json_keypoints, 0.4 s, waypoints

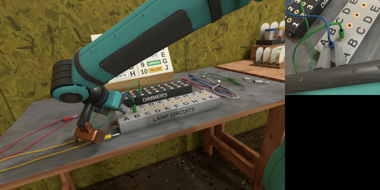R 478 178 74, 37 -64 -68, -87 -50 0, 12. Camera 4 355 312, 81 -46 -36, -53 -84 -11
{"arm": {"points": [433.3, 254.1, 155.8, 491.3, 185.8, 74.4, 463.8, 169.9, 74.3]}}

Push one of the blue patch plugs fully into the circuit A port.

{"arm": {"points": [434.8, 251.3, 141.2, 487.5, 180.5, 59.2, 470.0, 170.4, 59.1]}}
